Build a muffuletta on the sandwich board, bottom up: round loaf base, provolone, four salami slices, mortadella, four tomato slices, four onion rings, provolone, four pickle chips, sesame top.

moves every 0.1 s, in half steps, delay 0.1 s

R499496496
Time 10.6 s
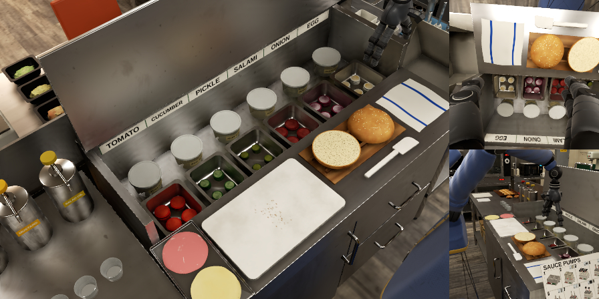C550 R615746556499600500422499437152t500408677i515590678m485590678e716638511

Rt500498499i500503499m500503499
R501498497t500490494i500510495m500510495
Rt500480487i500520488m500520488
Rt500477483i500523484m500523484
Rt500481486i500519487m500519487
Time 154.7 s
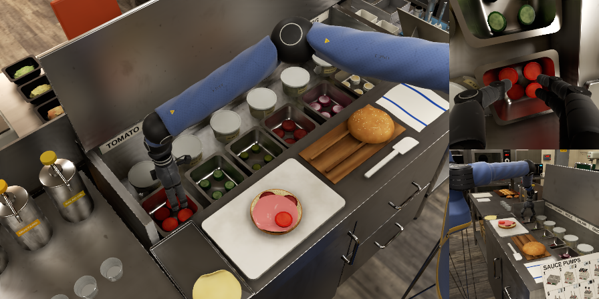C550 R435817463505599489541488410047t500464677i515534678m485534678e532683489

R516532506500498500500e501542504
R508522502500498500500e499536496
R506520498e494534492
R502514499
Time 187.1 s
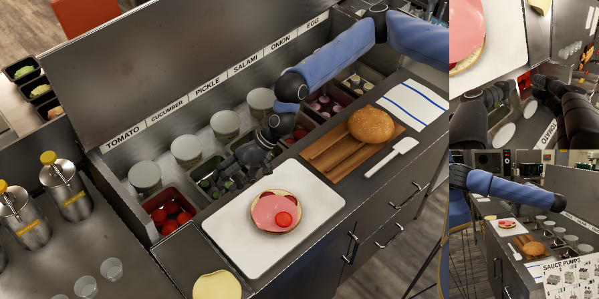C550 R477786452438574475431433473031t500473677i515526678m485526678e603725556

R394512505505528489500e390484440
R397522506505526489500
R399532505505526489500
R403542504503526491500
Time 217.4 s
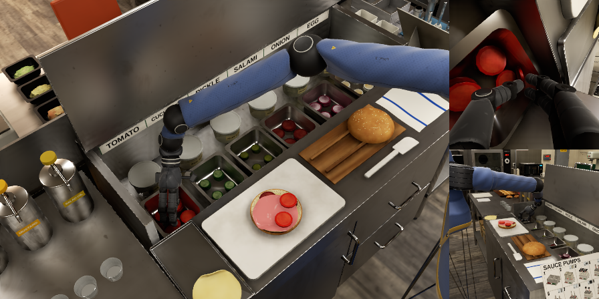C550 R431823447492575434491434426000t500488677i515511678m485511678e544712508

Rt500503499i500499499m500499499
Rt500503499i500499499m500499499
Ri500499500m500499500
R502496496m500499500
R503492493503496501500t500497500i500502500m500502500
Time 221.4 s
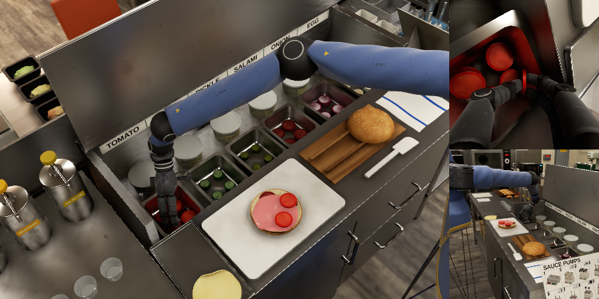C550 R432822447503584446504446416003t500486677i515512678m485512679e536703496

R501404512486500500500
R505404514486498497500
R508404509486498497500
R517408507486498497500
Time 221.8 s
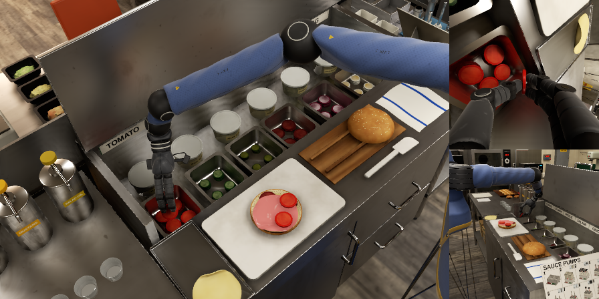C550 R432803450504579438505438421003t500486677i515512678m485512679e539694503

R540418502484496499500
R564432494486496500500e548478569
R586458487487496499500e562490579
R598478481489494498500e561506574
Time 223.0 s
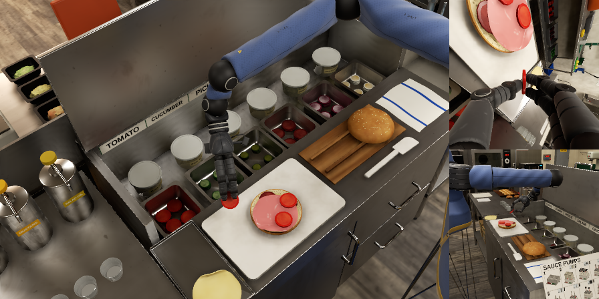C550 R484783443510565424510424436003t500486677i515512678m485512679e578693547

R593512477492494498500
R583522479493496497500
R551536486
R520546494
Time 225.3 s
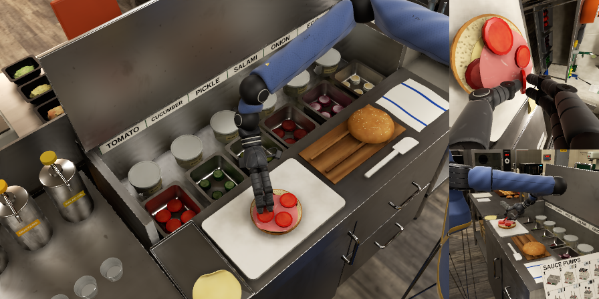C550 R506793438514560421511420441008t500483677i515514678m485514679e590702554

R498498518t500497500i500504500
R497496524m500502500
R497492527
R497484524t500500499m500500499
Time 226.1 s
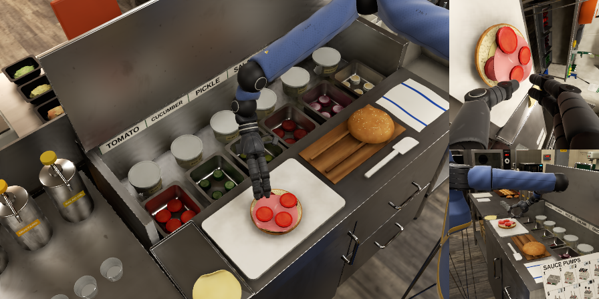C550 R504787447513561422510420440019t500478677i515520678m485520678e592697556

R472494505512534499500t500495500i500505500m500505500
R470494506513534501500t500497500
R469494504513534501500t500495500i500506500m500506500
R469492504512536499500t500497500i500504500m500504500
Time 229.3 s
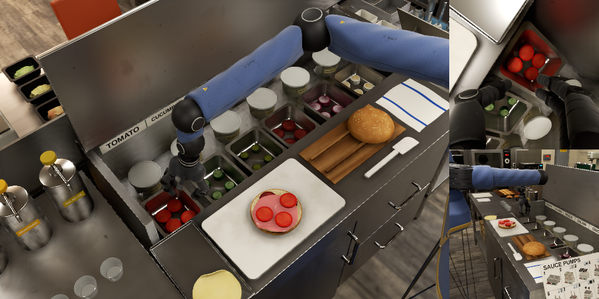C550 R444803459480598507408479534047t500464677i515534678m485534678e548697517

R469538504497532492500
R472532502498528494500
R484518501498516497500
hold
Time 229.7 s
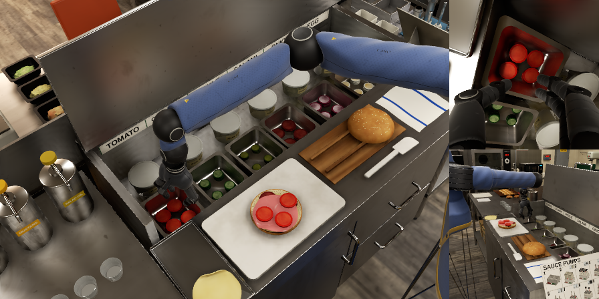C550 R437812461489599508417486555047t500464677i515534678m485534678e541703505

R502496499501500502500
hold
R501498497
R494504499499506498500
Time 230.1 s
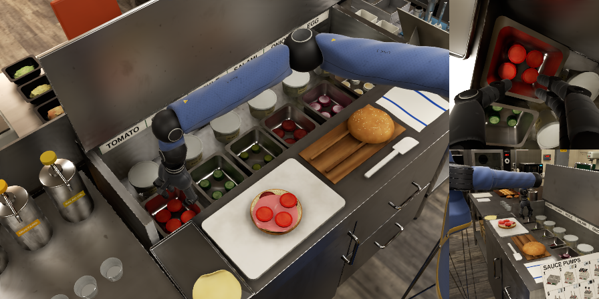C550 R437812461488599508418486555047t500464677i515534678m485534678e540704504

R490510500498510497500
R493508497
R499502498500502500500
hold
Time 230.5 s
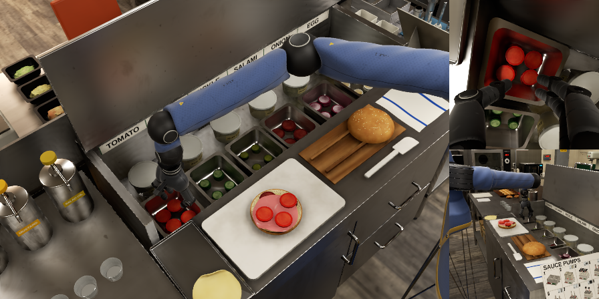C550 R435814461490599507420488559047t500464677i515534678m485534678e539705501

R503496498
hold
hold
R510514500
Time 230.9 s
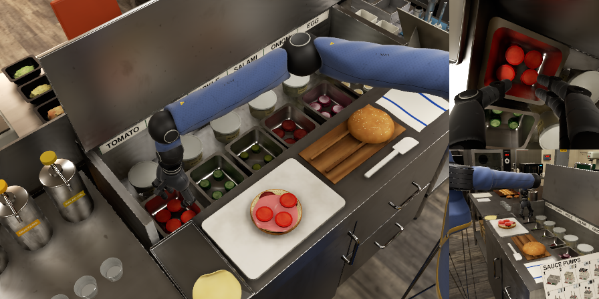C550 R436813461490599507420488559047t500464677i515534678m485534678e539705502

R518532502502500499500
R523542506
R521538502e509520506
R518532502
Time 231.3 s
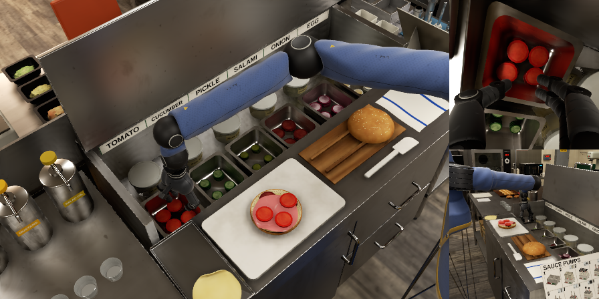C550 R439821463491599508420488559047t500464677i515534678m485534678e541709503

R510522500
R506520498500498500500
R503516498
R502508499
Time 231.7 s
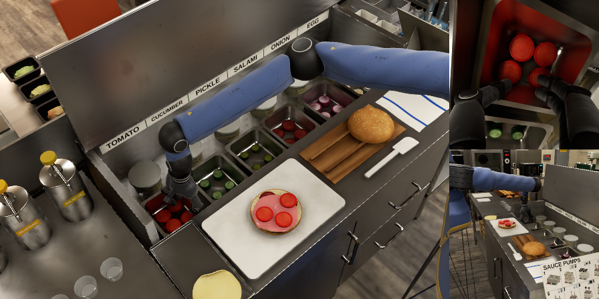C550 R441827463491599507420488559047t500464677i515534678m485534678e542712504

R496500498
R491500494
R489498491
R486498487
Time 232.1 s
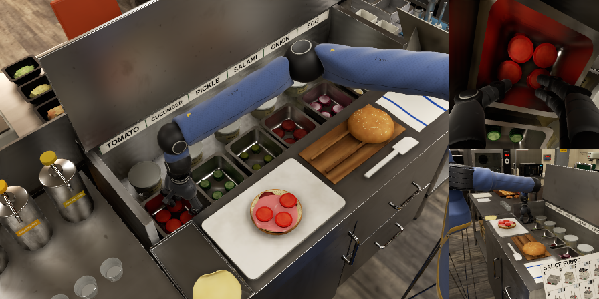C550 R440827463491599507420488559047t500464677i515534678m485534678e541712503

R486498490
R489498491
R493498493
R498496497t500499500
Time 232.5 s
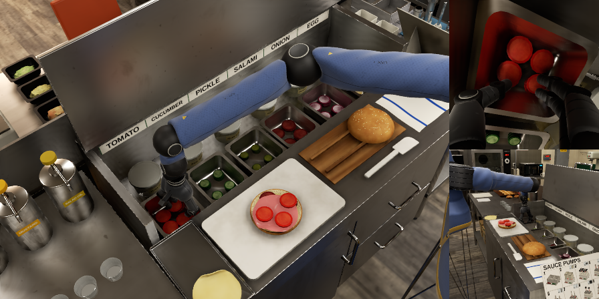C550 R437827461491599507420488559047t500464677i515534678m485534678e539713499

R502494499
R503492498
R504490499
R513490505
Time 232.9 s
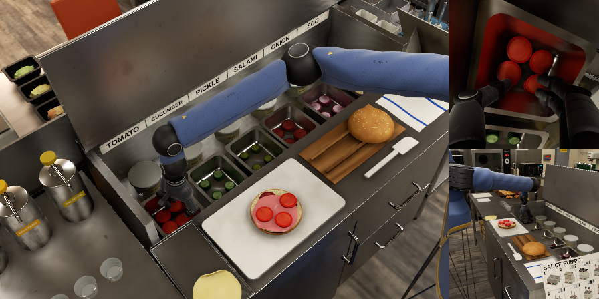C550 R437827461491599507420488558048t500464677i515534678m485534678e539712499

R521492510
R521494510
R515496507
hold
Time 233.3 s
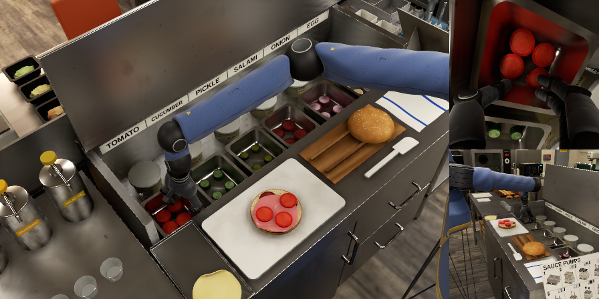C550 R440826463490599507420488559048t500464677i515534678m485534678e542712504

hold
hold
hold
hold
hold
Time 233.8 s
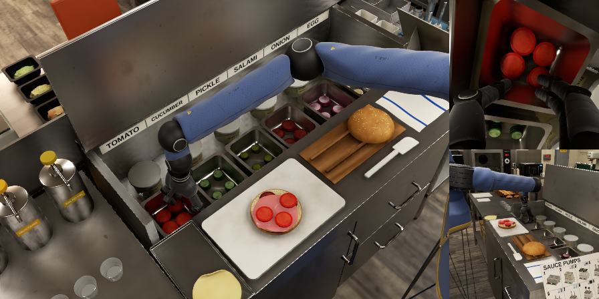C550 R441826463490599507420488559048t500464677i515534678m485534678e542712504

R502496499
hold
R502496499
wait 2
R502500499
R502504499
R503508498
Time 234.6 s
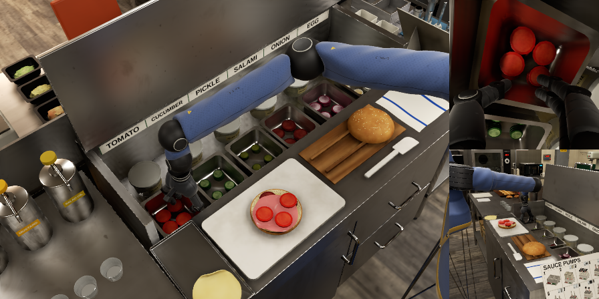C550 R441826464490599507420488559048t500464677i515534678m485534678e542712505

R503510498t500501500
R502510499
R502506499
R499502496
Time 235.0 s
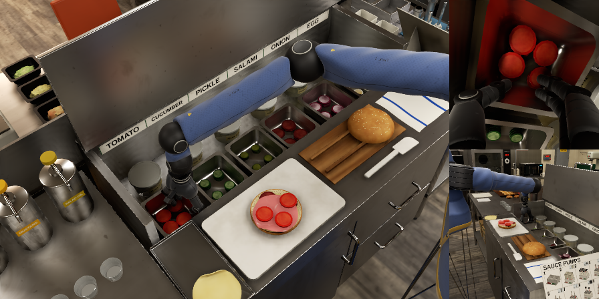C550 R441828464491599507420488559047t500464677i515534678m485534678e542713504

R498498494
R498498494
R495496493
R495496493
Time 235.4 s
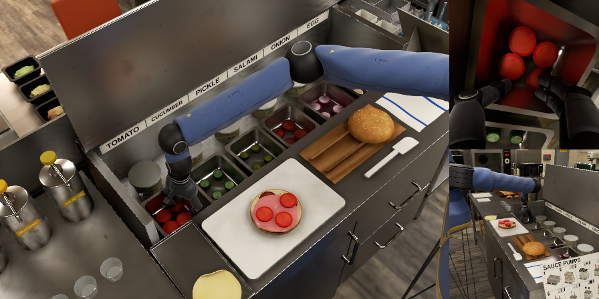C550 R440829463491599507420488559047t500465677i515534678m485534678e542714503

R495496493
R497498495
R495498493
R492498491
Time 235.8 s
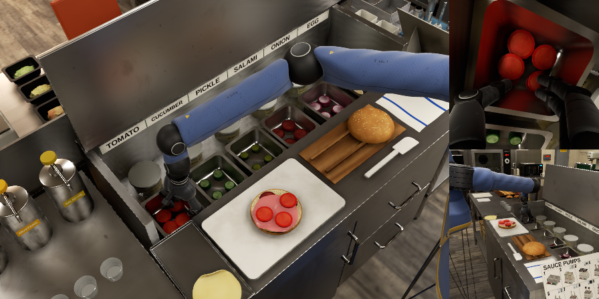C550 R439829463491599507420488559047t500465677i515534678m485534678e541714502

R486496487
R486496487
R486496487
R485498486e485498471
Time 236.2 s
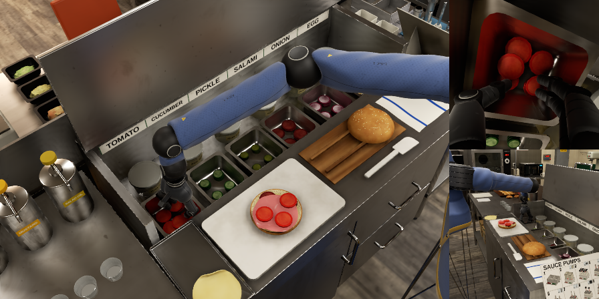C550 R436829460491599507420488559047t500465677i515534678m485534678e539714498

R484498487
R485496489
R486496487
R490496490
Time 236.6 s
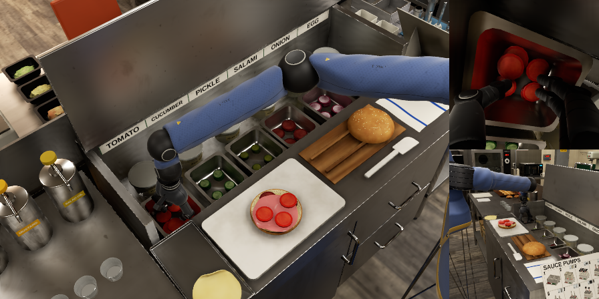C550 R432829458491599507420488559047t500465677i515534678m485534678e537713494

R494498495
hold
hold
R502496496
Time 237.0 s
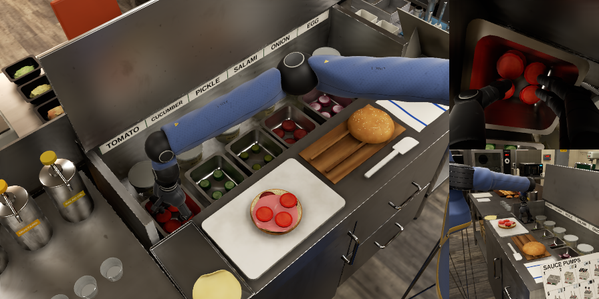C550 R431829457491599507420488559047t500465677i515534678m485534678e536713491

hold
hold
hold
R504488499
R506482501
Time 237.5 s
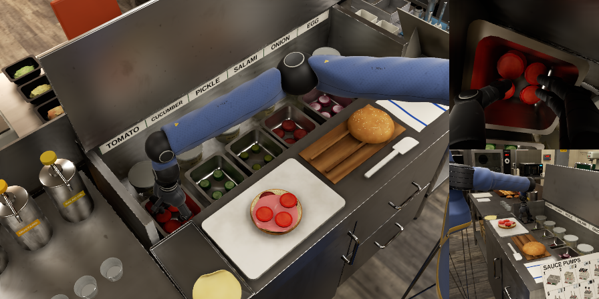C550 R431828457491599507420488558047t500465677i515534678m485534678e536713491

R501484504498500497500
R497492507494502492500
R495496506493500490500
R495498506494500492500
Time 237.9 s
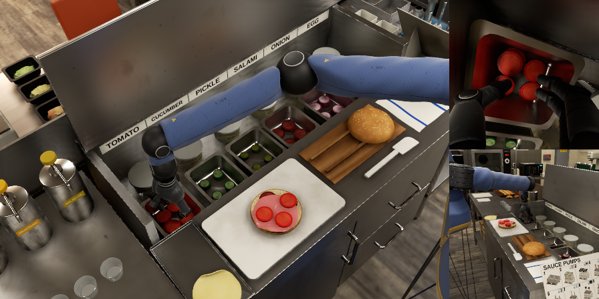C550 R431826459494600505420493559047t500465677i515534678m485534678e535712491

R492498510
R492496513
R490496514500500500500
R491496511m500501500
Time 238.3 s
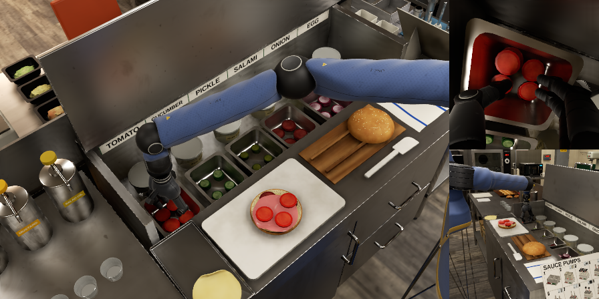C550 R429826461497600502419496559047t500465677i515534678m485533678e533712486

R500492500
R508484490500498500500m500502500
R511468480500486500500m500501500
R512456475500474500500
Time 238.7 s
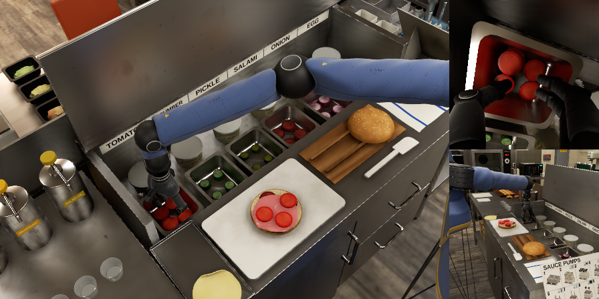C550 R429824461497600502418497558047t500465677i515534678m485534678e533711486

R508464480501472502500
R505484489503472505500m500499500e498482508
R502492496503472505500e501486509
R501490497502474506500
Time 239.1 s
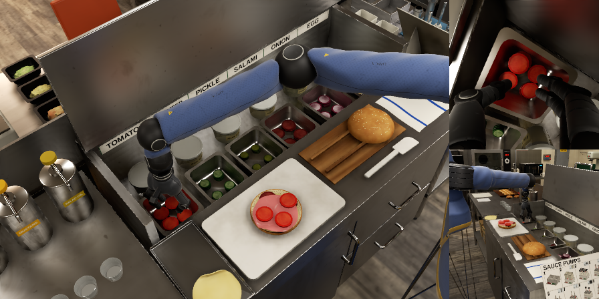C550 R430819458494600503408493539047t500465677i515534678m485534678e534706491

R502492496502474506500
R504490495502474506500t500501500i500499500
R501490494502474506500m500499500
R502490496502474506500
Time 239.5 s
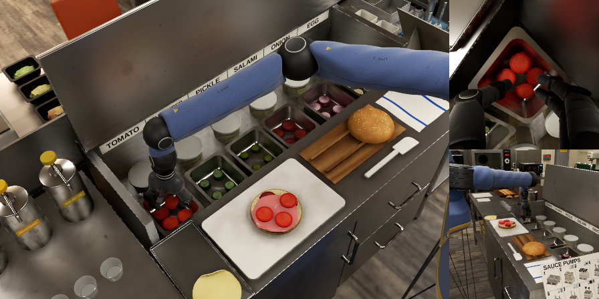C550 R430817458489599503403489520046t500465677i515534678m485534678e536704496

R502492496500474507500
R503492498499474506500i500499500
R502490496499474506500t500501500m500499500
R502490496500474507500
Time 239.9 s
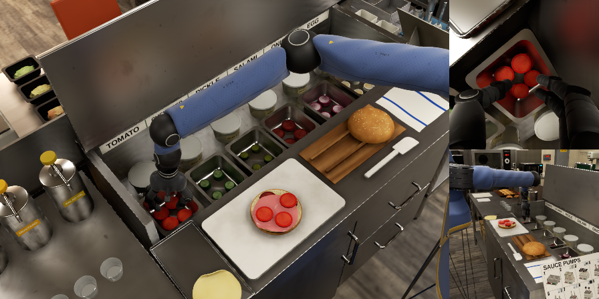C550 R430816457484599500401484500045t500465677i515533678m485533678e538702501

R502492496500474507500
R502492496499474506500i500499500e506492513
R501490497499472506500t500502499i500497499m500498499
R502490499497472507500t500501500i500499500m500499500
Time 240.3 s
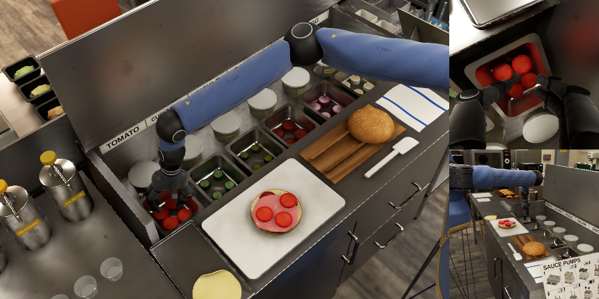C550 R430814457479598497404479480044t500466677i515532678m485532678e541700506

R502492496497474507500
R501490497497474507500t500499500m500501500
R502490496497474507500t500502500i500498500m500499500
R502492496496474505500t500500501i500499500m500500501
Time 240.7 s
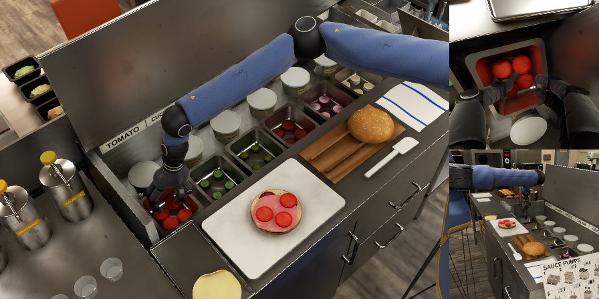C550 R430813457476597490411474462042t500467676i515531678m485532678e544698511

R502492496496474505500t500502500i500498500m500498500
R501490497496474505500t500501500i500499500m500499500
R501490497496474505500m500498500e508494509
R501492497496474505500m500499500e507494507
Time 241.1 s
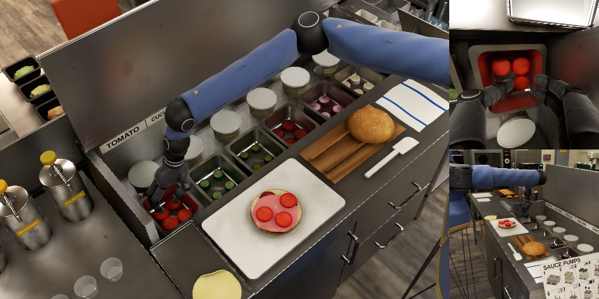C550 R430812456475595483422470446039t500468677i515530678m485531678e546698514

R501492497496472505500e502496503
R502492496495472506500i500499500m500499500
R501490497493474505500t500501500
R502492499495474503500
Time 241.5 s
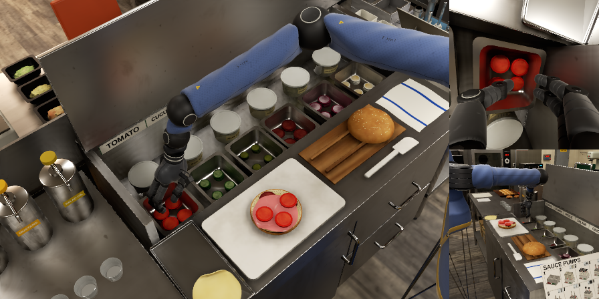C550 R430810456475593474436464432038t500469677i515529678m485529678e548695517

R501490497495474503500
R501490497495474503500i500499500m500499500
R501492497495474503500t500501500
R499490498493474505500
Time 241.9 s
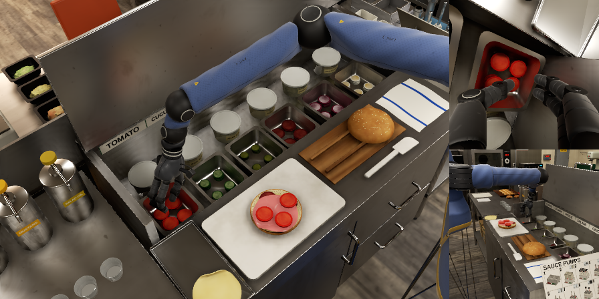C550 R430809455479592466452460422037t500469677i515528678m485529678e548695517

R499490498492474503500
R501492497494476502500
R501494497498484501500
hold
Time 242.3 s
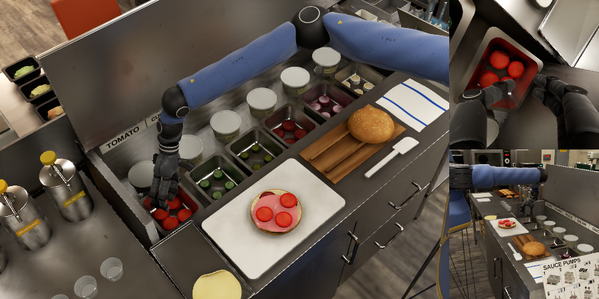C550 R429808455484590459468456416035t500470677i515528678m485528678e547694515

R502496496500500500500
R502498496
hold
hold
R502498496
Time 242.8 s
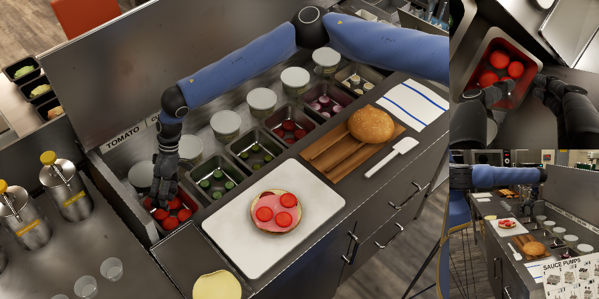C550 R429807455484590459468456416035t500470677i515528678m485528678e546693515

R501500494
hold
hold
hold
R501494497498488501500t500501500i500499500m500499500
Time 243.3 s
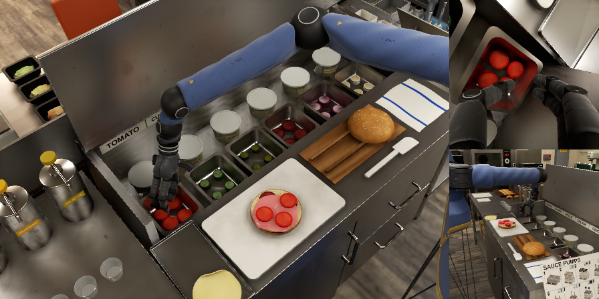C550 R429808455484590459468456416035t500470677i515528678m485528678e546694515

R501490497494478502500
R501490497494474502500
R501492497496474501500e475492461
R499492496496480501500t500501500i500499500m500499500e475490464
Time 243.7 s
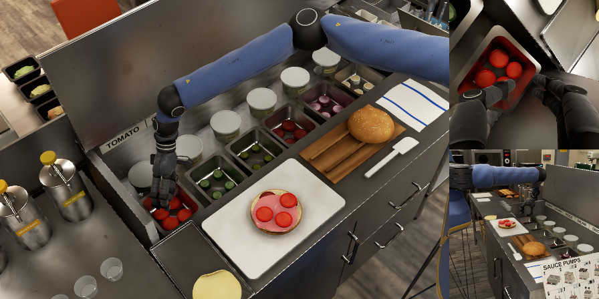C550 R429807455489588454480453414034t500471677i515527678m485527678e544693512

R501492497496486501500e478498472
R502494499498492501500e486504480
hold
hold
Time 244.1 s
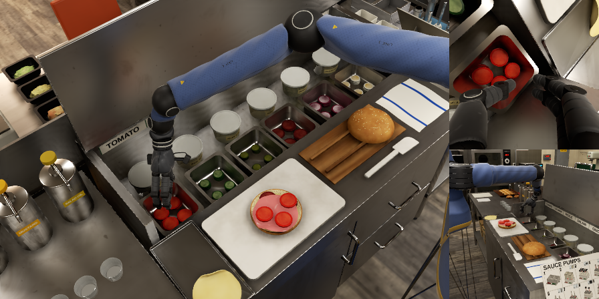C550 R429806455494587451490450414032t500472677i515526678m485527678e542690508

hold
hold
R502508496506500498500
R502518496510498498500
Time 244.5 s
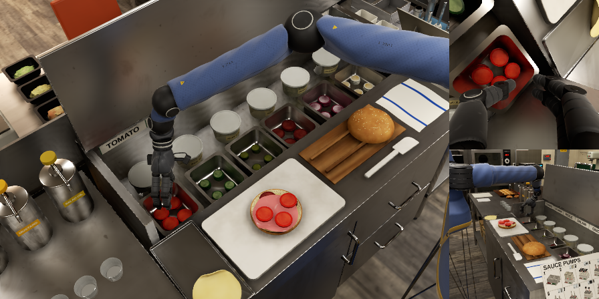C550 R429806455494587451491450414032t500472677i515526678m485527678e541691508

R501528494515498497500
R502534496520500498500i500501500
R504536495522500497500
R503536498522498497500
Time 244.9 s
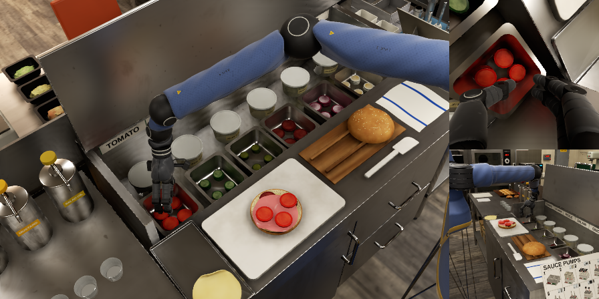C550 R429812454496592460491460409032t500472677i515526678m485527678e538691502

R504538495523498498500
R504538495523500498500
R504538495
R502536496
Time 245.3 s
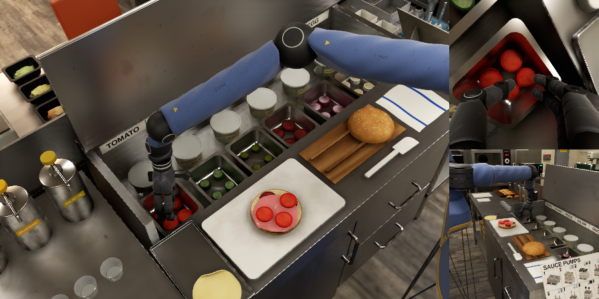C550 R430821454498597475491475404032t500472677i515527678m485527678e534692493

R502532499
R502524496i500499500
R502516496490500502500t500502500i500498500m500498500
R501506494478500503500t500503500i500497500m500497500
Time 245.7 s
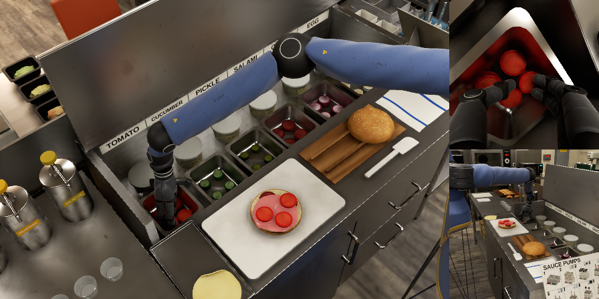C550 R430829454498597477491477403032t500472677i515527678m485527678e533697490

R504502495478500503500m500498500
R504500492482500503500m500498500
R504498492482500503500t500502500i500498500
R504498492482500503500m500498500
